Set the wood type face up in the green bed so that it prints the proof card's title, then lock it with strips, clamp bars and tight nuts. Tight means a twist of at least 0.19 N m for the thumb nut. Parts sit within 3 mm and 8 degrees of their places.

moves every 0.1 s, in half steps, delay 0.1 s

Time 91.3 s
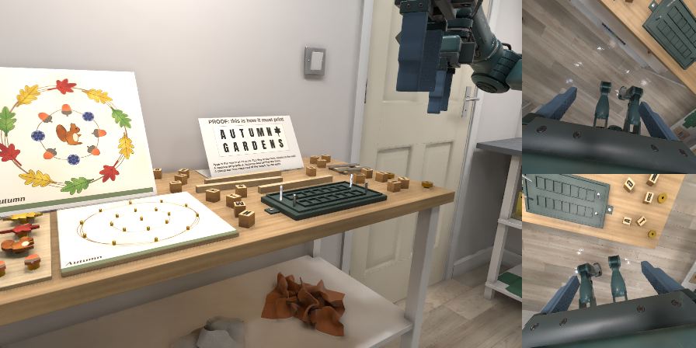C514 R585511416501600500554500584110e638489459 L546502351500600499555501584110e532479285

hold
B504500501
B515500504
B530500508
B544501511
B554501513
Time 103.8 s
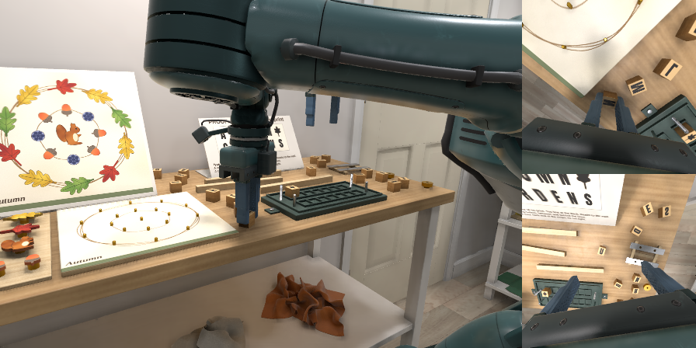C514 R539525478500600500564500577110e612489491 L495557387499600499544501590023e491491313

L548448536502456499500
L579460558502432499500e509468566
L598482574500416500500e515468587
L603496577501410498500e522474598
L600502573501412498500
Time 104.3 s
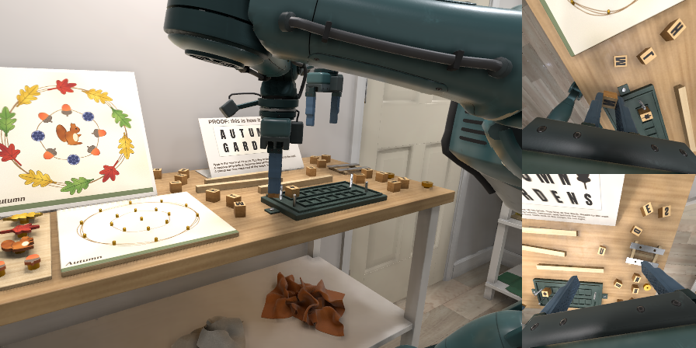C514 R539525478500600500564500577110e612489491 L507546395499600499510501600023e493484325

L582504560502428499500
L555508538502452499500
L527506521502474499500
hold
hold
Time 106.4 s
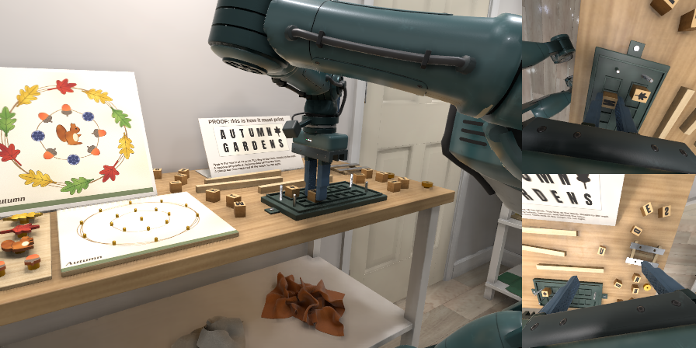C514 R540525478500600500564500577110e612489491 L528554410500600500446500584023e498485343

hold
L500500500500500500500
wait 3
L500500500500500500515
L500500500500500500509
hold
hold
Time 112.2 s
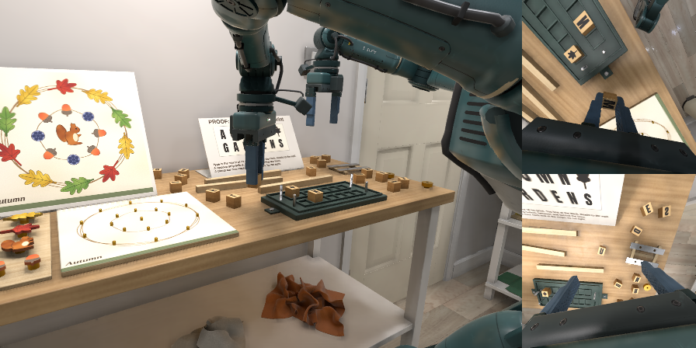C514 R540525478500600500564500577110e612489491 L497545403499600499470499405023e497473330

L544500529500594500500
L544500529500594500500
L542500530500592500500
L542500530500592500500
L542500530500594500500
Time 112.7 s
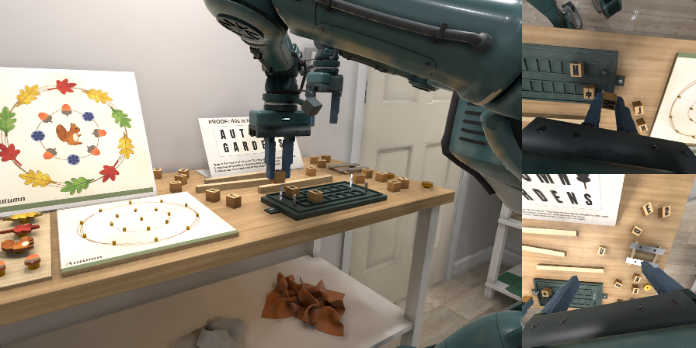C514 R540525478500600500564500577110e612489491 L508545410499600499408499460023e498477337

L542500530500594500500e511506532
L541502528500592500500
L542502530500594500500
L542504530500594500500
L539508528500590500500
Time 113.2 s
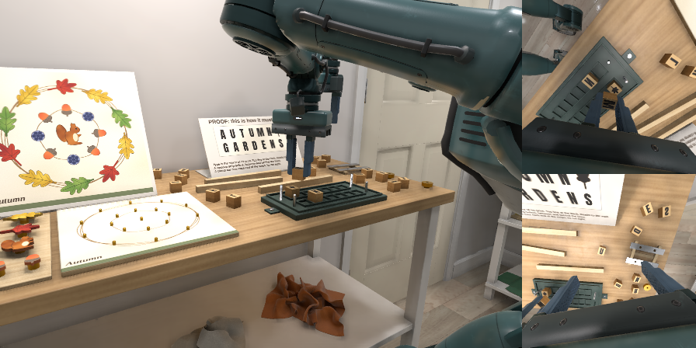C514 R540525478500600500564500577110e612489491 L521545419499600499414500551023e501480346

L531514522500570500500
L521518515500548500500
L512512507499524498500
hold
hold
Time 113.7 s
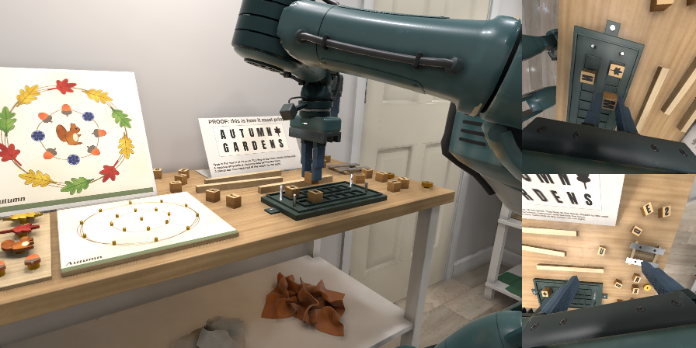C514 R539525478500600500564500577110e612489491 L527548423500600499447500585023e503484353

hold
L496502501502502499500
L494504502501502498500
L496514501500500492500
L500524500496500487500
L502526499497500488500
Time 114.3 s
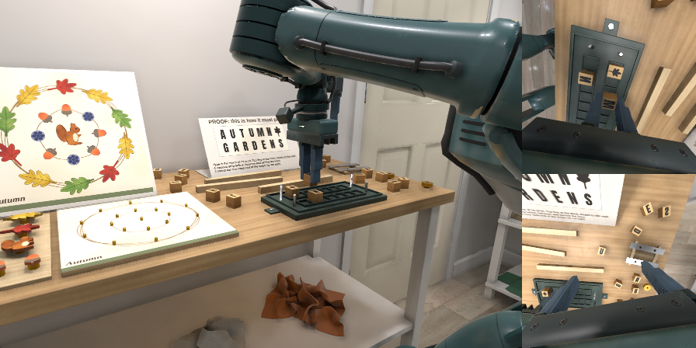C514 R540525478500600500564500577110e612489491 L526549423503600500448502585023e502486352

L502522499
L498512501
L494506500
L492504502
L494502502501500502500
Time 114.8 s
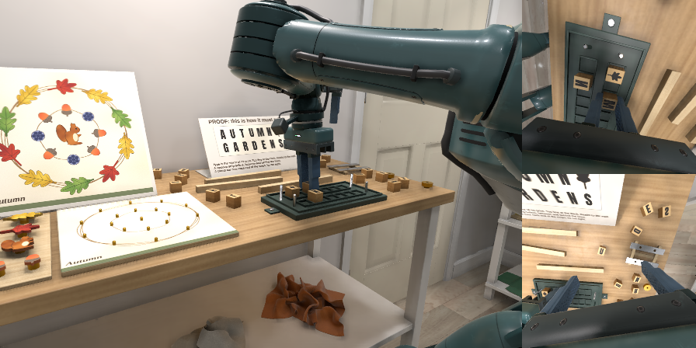C514 R540525478500600500564500577110e612489491 L526554423508600498448506585023e501489353

L496506501503500510500
L502508499504500515500
L502506499503500512500
hold
L500502500
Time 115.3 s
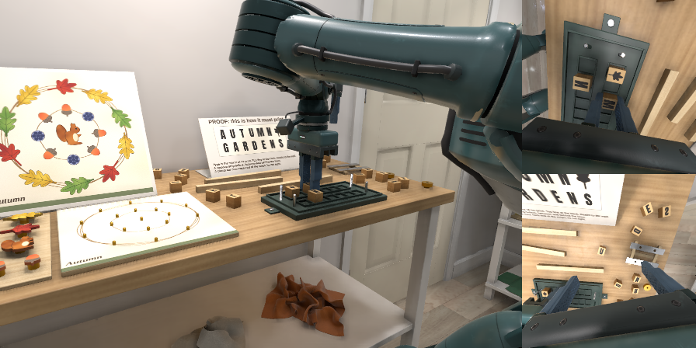C514 R540525478500600500564500577110e612489491 L526555423501600500448500585023e502488353

hold
R501502504500504500460 L500502500501500502515
R506512521500522500460 L500502500501500502509
R514524542500542500460 L500498500500500500500
R521534565500564500460 L499478498
R525540578500580500460 L495458491500498500500
R526544584500588500460 L478454460500494500500
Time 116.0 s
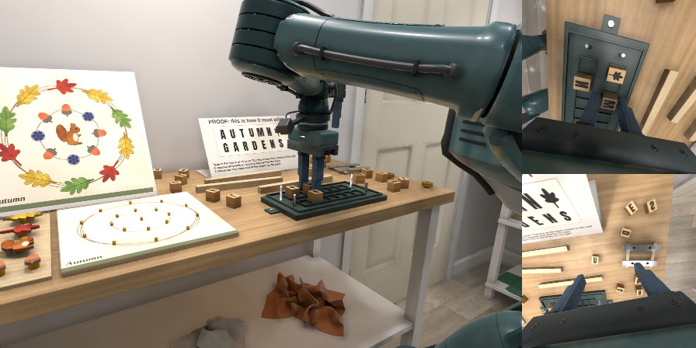C514 R542528484500600500579500561087e616491491 L526554423500600500448500585032e502487352

R526546584500588500462 L460462426498490501500
R524546585500586500500 L449474402500486500500
R526546584500586500500 L445484395500484500500e470478390
R526546582500586500500 L444488391498484501500e478484386
R525544580502582499500 L443488389498484501500
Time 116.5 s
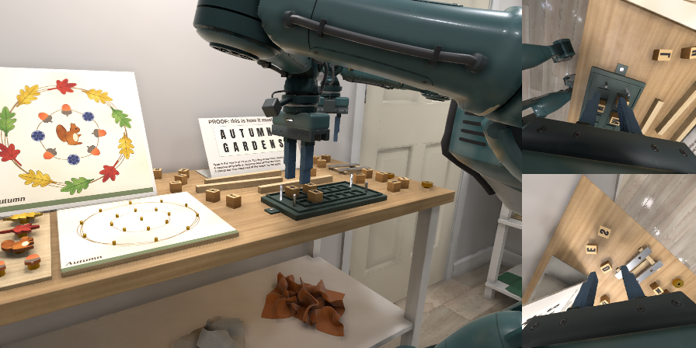C514 R548540507500600499599500487042e622496492 L518545407500600501441500581032e495481332

R517536560502562499500 L443490389498482501500
R510526537501538502500e502498499 L441490390498482501500
R505514517501518502500e504494499 L443488389498484501500
L443488389498484501500e520506388
L444490393498484501500e526506395
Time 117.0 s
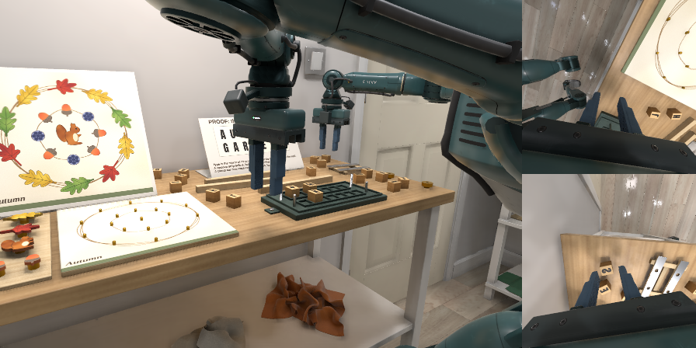C514 R554550523500600500576500435035e623497492 L501541376500600500428500569032e494482301

Re500502500 L448492398498484501500
L460498420498488501500
L474500445498492501500
L487500475
L495502491
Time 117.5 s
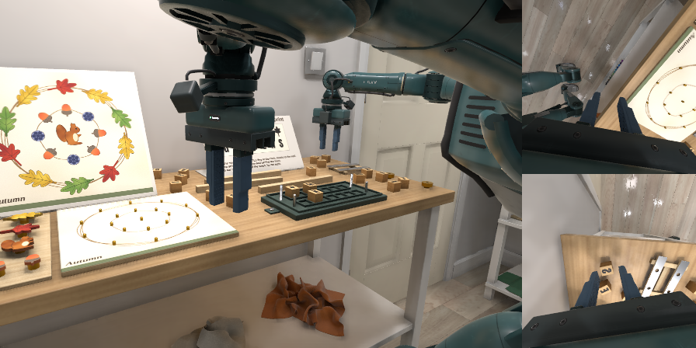C514 R554550522500600500576500435035e623497492 L490540354500600500421500561032e500485279

L500502500498500501500
L500500500
R500502500
R494512502501500498500
R490524503503500497500
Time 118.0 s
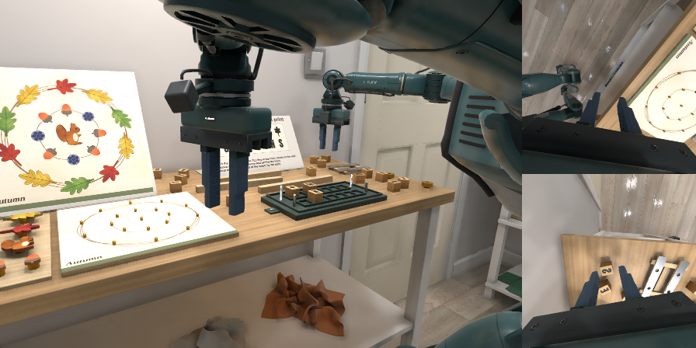C514 R553550522500600500576500435035e623497492 L489540352499600499420500560032e500485278

R494532502
R499530502
R500524500
R500518500500500500465
R500510500
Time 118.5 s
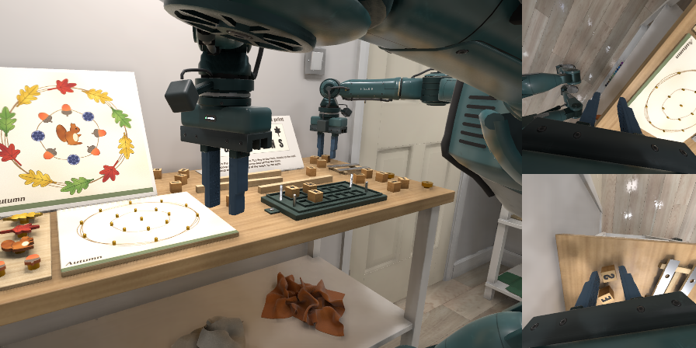C514 R552557523501600501576500435035e621499492 L489540352499600499420500560032e500485278

hold
hold
hold
hold
R500496500
R500478500
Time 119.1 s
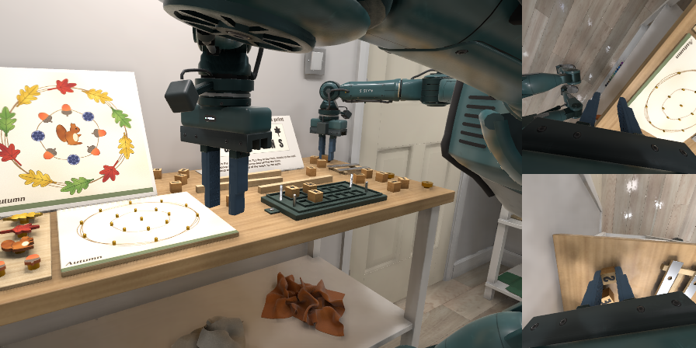C514 R552558523501600501576500435023e621500492 L489540352499600499420500560032e500485278

R498458494500496500500
R491448463500474500500
R484452430500450500500
R476470401500430500500
R471490384499418498500
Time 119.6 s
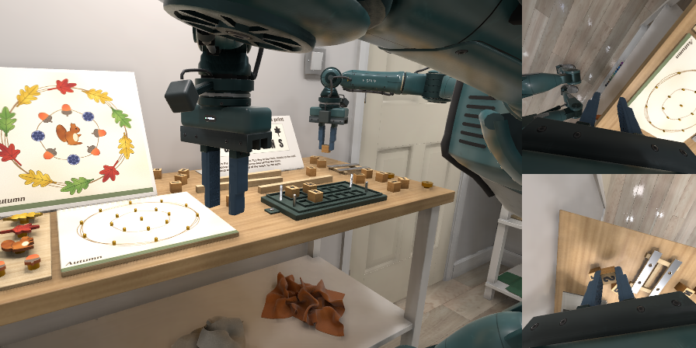C514 R550548513500600502590501456023e622497492 L489540352499600499420500560032e500485278

R469500376499412498500
R470500375499412498500
R470500375498412499500
R469502376498412499500e451488495
R469502376499414498500e440488492
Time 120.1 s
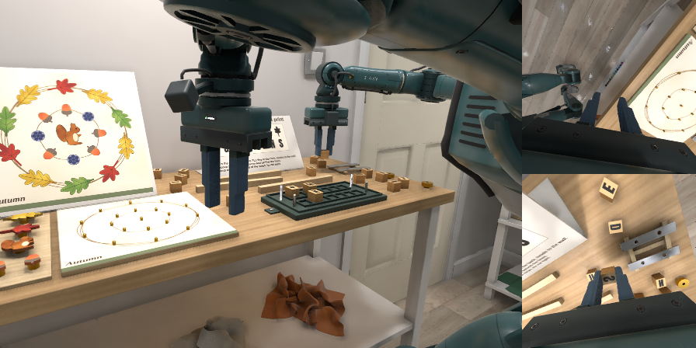C514 R543547484500600502597499526023e617497492 L489540352499600499420500560032e500485278

R470500375499414498500
R470500375499412498500
R469500376499412498500
R469500376499412498500
R469500376498414499500
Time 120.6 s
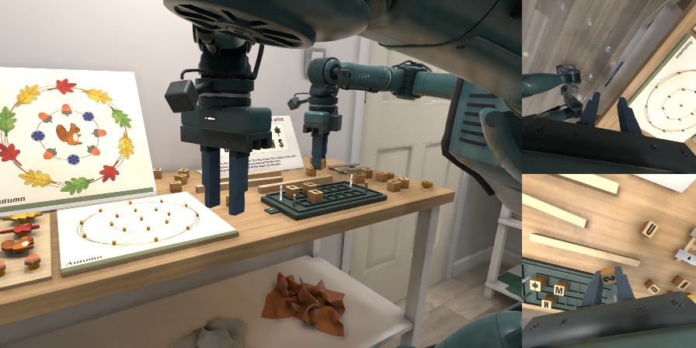C514 R534547447501600502541498591023e599495489 L489540352499600499420500560032e500485278

R470500375498414499500e408490454
R471500377500414500500
R471500384500418500500
R474502395498426499500
R482504424498446499500
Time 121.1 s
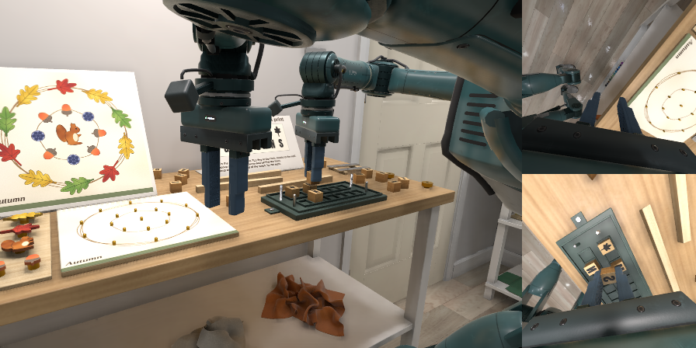C514 R526547416501600502465499594023e574494476 L489540352499600499420500560032e500485278

R489506453498468501500
R494504479501486502500
R498502494500496500500
hold
hold
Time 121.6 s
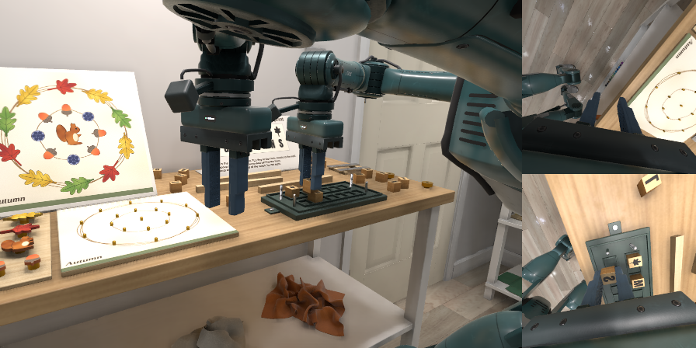C514 R524548407501600501446500584023e566494469 L489540352499600499420500560032e500485278

R494500502496502501500
R488504501494502500500
R490514501493502491500
R496524501496500487500
R502526499499500490500
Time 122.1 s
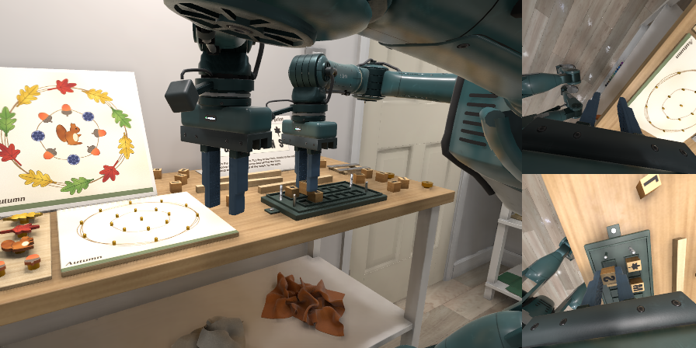C514 R522550407504600497447505585023e566496469 L489540352499600499420500560032e500485278

R502522499
R498512501
R494506502
R492502502
R494502502
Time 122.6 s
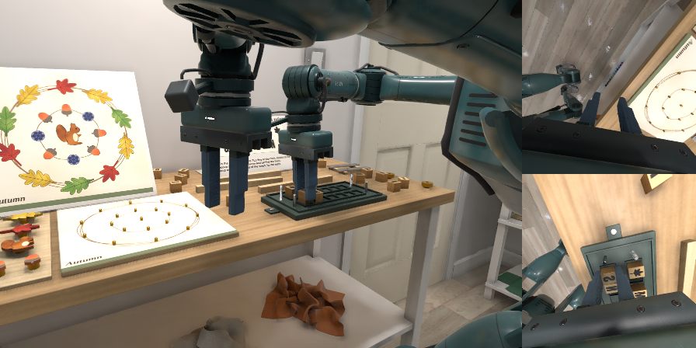C514 R522554407507600497447507585023e565499468 L489540352499600499420500560032e500485278

R500504500502500508500
R504508501502500516500
R504506501501500512500
R502502499
hold
